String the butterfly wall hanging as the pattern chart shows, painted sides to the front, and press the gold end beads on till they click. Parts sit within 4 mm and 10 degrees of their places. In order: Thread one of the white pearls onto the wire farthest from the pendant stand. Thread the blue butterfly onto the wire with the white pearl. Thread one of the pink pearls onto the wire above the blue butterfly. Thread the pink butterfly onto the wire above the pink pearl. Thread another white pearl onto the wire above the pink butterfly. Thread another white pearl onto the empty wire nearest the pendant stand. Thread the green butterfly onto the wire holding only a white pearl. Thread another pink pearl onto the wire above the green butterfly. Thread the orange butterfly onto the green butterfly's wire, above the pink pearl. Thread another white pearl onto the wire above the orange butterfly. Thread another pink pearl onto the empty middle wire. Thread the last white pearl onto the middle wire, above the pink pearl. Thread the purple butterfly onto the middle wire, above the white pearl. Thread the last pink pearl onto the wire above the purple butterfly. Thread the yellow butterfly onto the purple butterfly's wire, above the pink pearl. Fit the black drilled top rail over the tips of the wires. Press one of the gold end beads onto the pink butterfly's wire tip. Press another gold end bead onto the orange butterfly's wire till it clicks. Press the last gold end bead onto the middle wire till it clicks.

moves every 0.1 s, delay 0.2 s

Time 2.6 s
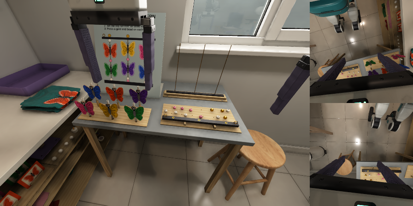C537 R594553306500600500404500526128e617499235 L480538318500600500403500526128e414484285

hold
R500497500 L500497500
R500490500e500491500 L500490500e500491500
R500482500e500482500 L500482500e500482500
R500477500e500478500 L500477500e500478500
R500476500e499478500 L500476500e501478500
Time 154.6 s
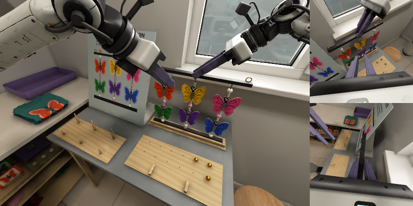C537 R538551360436571530542499591019e598523270 L511546335555572543562500421022e404525304

R500502500
hold
hold
hold
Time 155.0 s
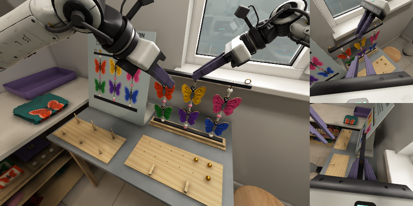C537 R538552360436571530542499591019e599524270 L511546335555572543562500421022e404525304

R500503500
R500505500
R501507500
R500507500
R500506500
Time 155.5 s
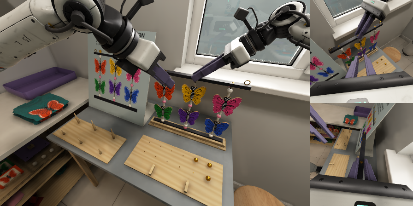C537 R538554360436571530542499591019e599525269 L511546335555572543562500421022e404525304

R500503500500500500517
R500501500
hold
hold
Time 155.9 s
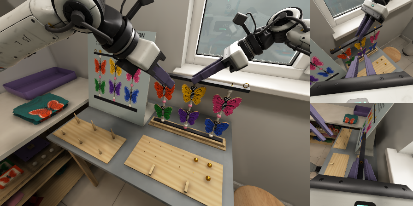C537 R538556361436571530542499591019e600526269 L511546335555572543562500421022e404525304

hold
hold
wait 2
R502497498
R506493497
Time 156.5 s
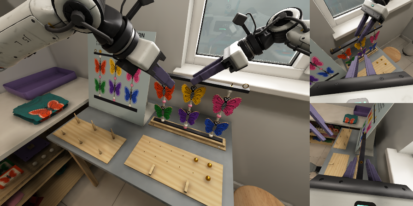C537 R538556361436571530542500591036e600526269 L511546335555572543562500421022e404525304

R512488494
R516483491
R518479485500501499500
R517480478499503499494
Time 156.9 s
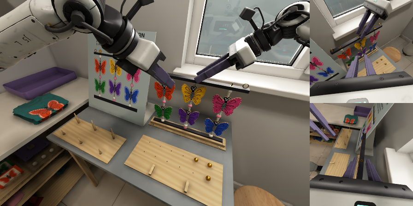C537 R542551358436570530542499591036e602524267 L511546335555572543562500421022e404525304

R514487471499505499500e527490473
R511499465499505498500
R507515463498505498500
R505528464498505498500
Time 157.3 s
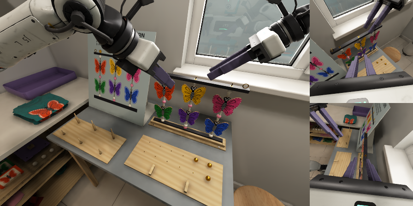C537 R549546346440572534548499588030e614520255 L511546335555572543562500421022e404525304

R503537467498504498500
R503541470498503499500
R503543474498503499500
R503545477498503498500e512512480
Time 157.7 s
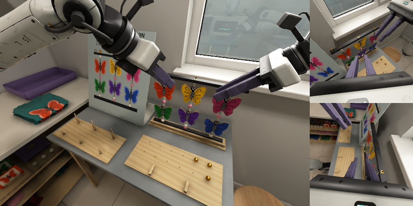C537 R551561331444574537555499584030e625525242 L511546335555572543562500421022e404525304

R504546479499502498500e510511481
R505547480499502499500
R506547481498503499500
R507547483498503499500
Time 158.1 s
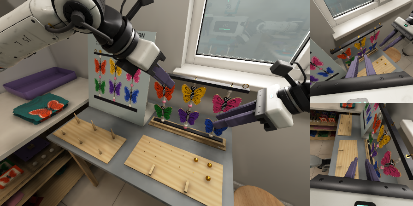C537 R553581321448576538558499581030e630531233 L511546335555572543562500421022e404525304

R508548485499502499500
R509548487499502499500
R509544489499502499500
R509539490499502499500e502509493
